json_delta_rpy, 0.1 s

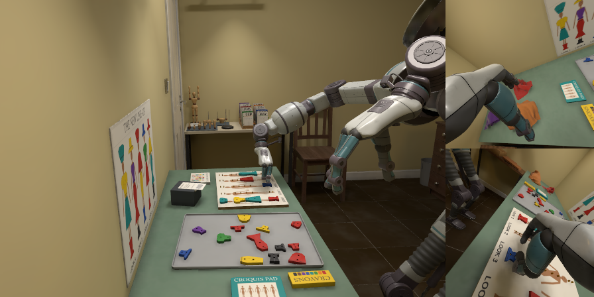R 560 -508 42, 0 3 -100, 6 100 3, 12, tips 24 36 132, 26 81 134, 9 55 90. L 499 416 403, 2 1 -100, -94 -35 -3, 119, tips 22 14 152, 30 -130 154, 6 -130 154. Base. Camera 783 1053 645, -1 -96 -26, -100 1 -2

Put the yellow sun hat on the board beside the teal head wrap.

{"right": {"position": {"x": 2.9, "y": 20.4, "z": 2.2}, "rotation": {"roll": -0.1, "pitch": 0.0, "yaw": -6.2}, "grip": 0.14}}
